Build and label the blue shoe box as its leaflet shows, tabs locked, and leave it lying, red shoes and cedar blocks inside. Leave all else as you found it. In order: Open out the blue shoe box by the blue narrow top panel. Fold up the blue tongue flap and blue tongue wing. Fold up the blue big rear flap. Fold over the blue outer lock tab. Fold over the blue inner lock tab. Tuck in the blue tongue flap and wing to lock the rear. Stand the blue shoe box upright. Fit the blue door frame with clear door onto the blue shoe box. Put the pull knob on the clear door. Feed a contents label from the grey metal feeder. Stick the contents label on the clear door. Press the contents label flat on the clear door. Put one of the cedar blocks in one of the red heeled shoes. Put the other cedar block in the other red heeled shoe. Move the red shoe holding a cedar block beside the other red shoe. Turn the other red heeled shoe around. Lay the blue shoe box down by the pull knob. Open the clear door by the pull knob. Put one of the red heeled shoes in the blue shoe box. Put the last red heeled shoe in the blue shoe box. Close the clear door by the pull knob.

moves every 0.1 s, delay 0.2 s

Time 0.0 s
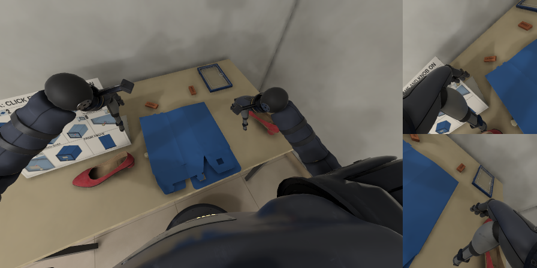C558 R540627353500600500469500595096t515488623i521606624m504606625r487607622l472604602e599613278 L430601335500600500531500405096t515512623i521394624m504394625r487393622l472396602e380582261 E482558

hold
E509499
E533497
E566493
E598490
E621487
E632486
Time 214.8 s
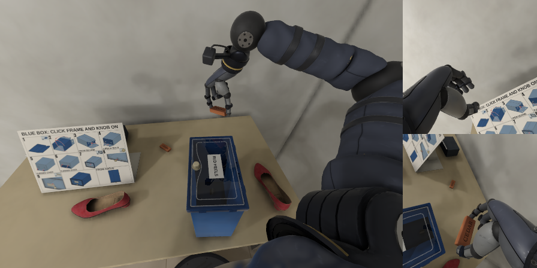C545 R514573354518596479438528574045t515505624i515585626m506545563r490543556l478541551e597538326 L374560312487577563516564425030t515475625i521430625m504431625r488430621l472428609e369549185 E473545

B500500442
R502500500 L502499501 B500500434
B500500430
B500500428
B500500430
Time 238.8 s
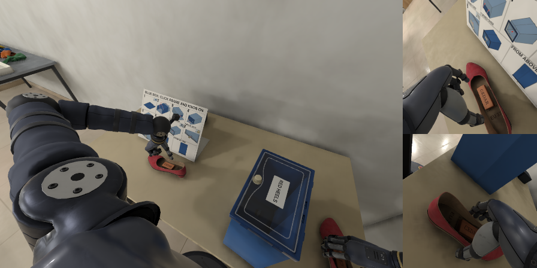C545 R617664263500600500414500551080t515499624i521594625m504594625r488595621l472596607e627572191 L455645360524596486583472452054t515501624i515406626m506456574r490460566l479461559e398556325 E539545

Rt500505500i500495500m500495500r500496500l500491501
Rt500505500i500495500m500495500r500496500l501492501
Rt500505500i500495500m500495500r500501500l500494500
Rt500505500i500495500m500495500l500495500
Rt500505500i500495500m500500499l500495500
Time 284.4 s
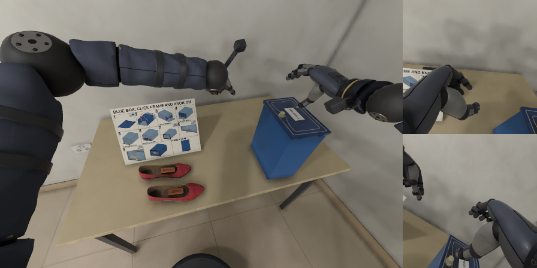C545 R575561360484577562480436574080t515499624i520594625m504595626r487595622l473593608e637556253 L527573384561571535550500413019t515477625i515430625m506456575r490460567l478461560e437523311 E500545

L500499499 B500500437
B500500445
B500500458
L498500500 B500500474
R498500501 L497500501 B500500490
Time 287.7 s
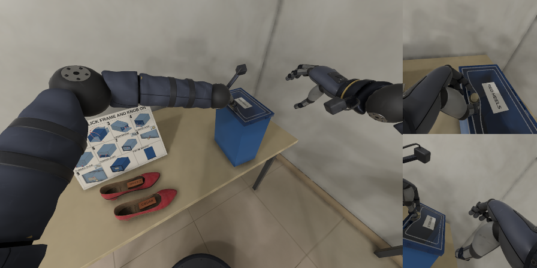C545 R575561360483577562480436574080t515499624i520594625m504595626r487595622l473593608e637556251 L532590387562571534548500412019t515477625i515430625m506456575r490460567l478461560e443538316 E500545

hold
L500500500
Lt500494500i500504500
hold
Lt500494500i500504500
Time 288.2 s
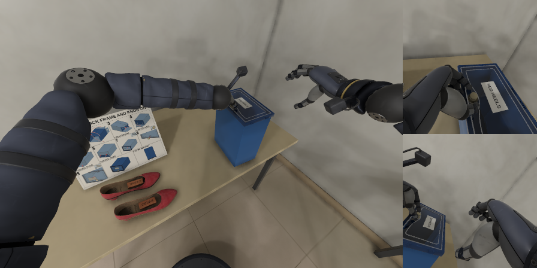C545 R575561360483577562480436574080t515499624i520594625m504595626r487595622l473593608e637556251 L533590387562571534548500412019t515477625i515430625m506456575r490460567l478461560e444538317 E500545

Lt500495500i500504500
Lt500496500i500504500
Lt500495500i500504500
Lt500501500i500505500
Li500505500
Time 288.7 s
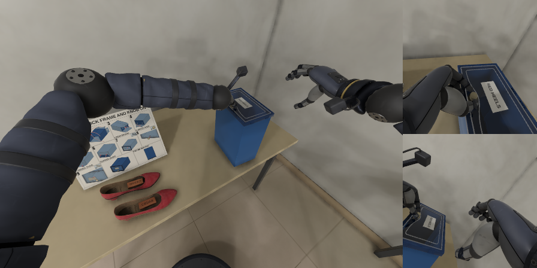C545 R575561360483577562480436574080t515499624i520594625m504595626r487595622l473593608e637556251 L533590387562571534548500412008t515469625i516436625m506456575r490460567l478461560e444538317 E500545

Lt500497499i500502499r500500499l501500499
Lt500491498i501505498m500500498r500500498l501500498
Lt500489497i501506497m500500497r500500497l501500497
Li501507498m500500497r500500497
Lt501492498m500500497r500500497l500500497
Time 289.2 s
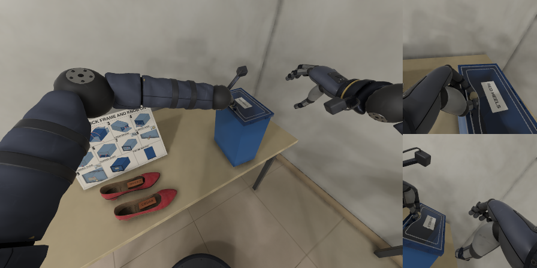C545 R575561360483577562480436574080t515499624i520594625m504595626r487595622l473593608e637556251 L533590387562571534548500412005t515467624i516439625m506456574r490460566l479461559e444538317 E500545

Li501508498m500500497r500500497
Lt501492498m500500497r500500497l501500498
Lm500500497r500500497l501499498
Lm500500497l500499498
L497500498t501491497i501509497m500500497r500499497l500500498
L491501496m500500497l500500498e489506501
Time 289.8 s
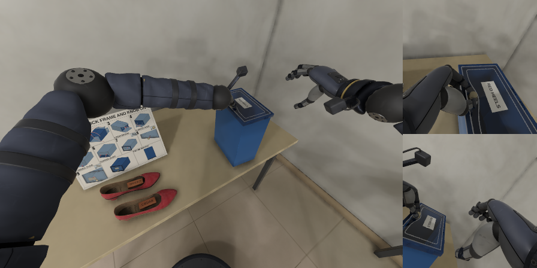C545 R575561360483577562480436574080t515499624i520594625m504595626r487595622l473593608e637556251 L533590387562571534548500412004t515466624i516439625m506456568r490460560l479460554e444538317 E500545

L484501493t501490497m500500497l500499498e479507500
L477502490m500500497r499499499e475503499
L471503487i502510497m500499498r499499499e471499497
L466505485t501489497l500499499e465496494
L463508484r500499499
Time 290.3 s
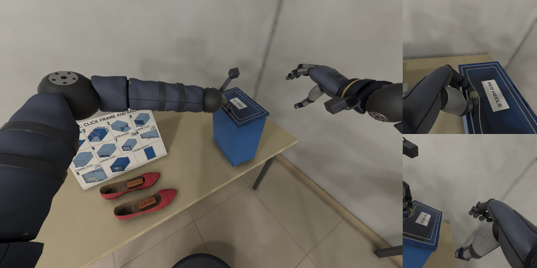C545 R575561360483577562480436574080t515499624i520594625m504595626r487595622l473593608e637556251 L525591383562570534548500412003t516466624i516440625m506456563r490459557l479459551e436540317 E500545

L460511483
L458514482e460505488
L458518481e462504486
L460521481
L463524482e464520484
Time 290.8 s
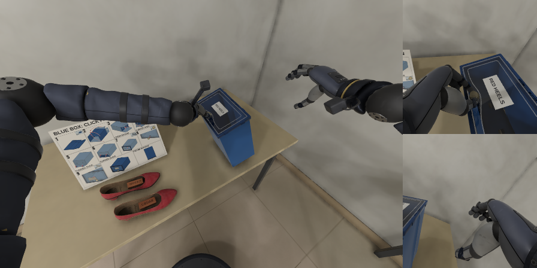C545 R575561360483577562480436574080t515499624i520594625m504595626r487595622l473593608e637556251 L503596374562570534548500412004t516466624i516439625m506455563r490458556l478458551e415540312 E500545

L467527483e468528484
L472529484
L476531484
L479534484e480531484
L481537486
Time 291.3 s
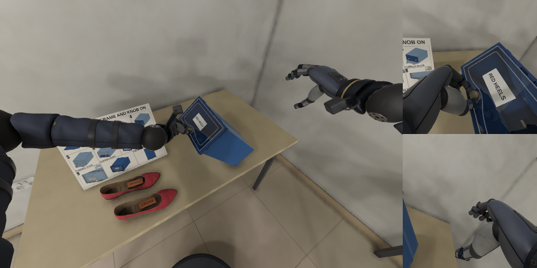C545 R575561360483577562480436574080t515499624i520594625m504595626r487595622l473593608e637556251 L485611364562570534548500412004t516466624i516439625m506455563r490458556l478458551e396551303 E500545

L483539487e486533484
L486540488e490532485
L488541489e493535484
L491541491e496535484
L494541492e499535485
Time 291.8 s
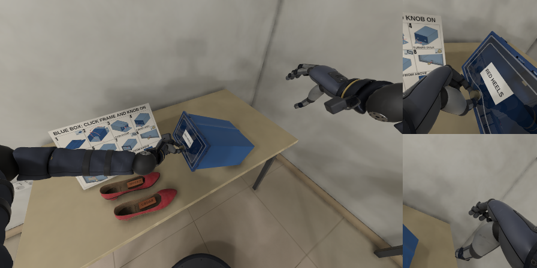C545 R575561360483577562480436574080t515499624i520594625m504595626r487595622l473593608e637556251 L475632356562570534548500412003t516466624i516439625m506455563r490458556l478458551e387568294 E500545

L496539494e503532487
L498538495e505531488
L500534496e507528489
L502531496e507527488
L501525498e507523489
